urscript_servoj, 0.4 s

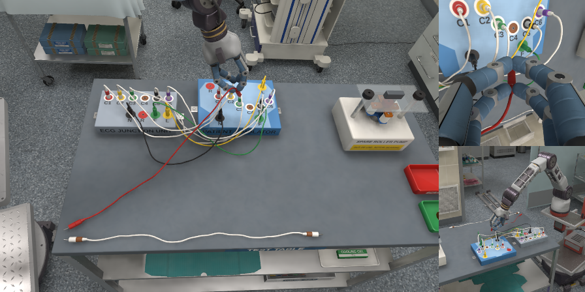R joints -1 37 83 -22 42 36, 999 -45 172, 34 -24 -91, 87 -29 41, 0, tips 18 -5 147, 18 6 148, -18 8 147, -18 -9 147. Torso joints 418. Base. Camera 705 -570 767, 25 49 -84, 93 -35 8
servoj([-0.0248, 0.6484, 1.4401, -0.3836, 0.7339, 0.6199])
rq_move(255)
set_thumb([0.018, -0.005, 0.147])
set_index([0.018, 0.006, 0.148])
set_middle([-0.018, 0.008, 0.147])
set_ring([-0.018, -0.009, 0.147])
set_torso([0.418])
set_base([0.000, 0.000, 0.0000])

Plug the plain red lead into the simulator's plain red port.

servoj([-0.1275, 0.6896, 1.3362, -0.3940, 0.9396, 0.4408])
set_thumb([0.018, 0.006, 0.142])
set_index([0.018, -0.010, 0.139])
set_middle([-0.018, -0.009, 0.140])
set_ring([-0.018, 0.007, 0.141])
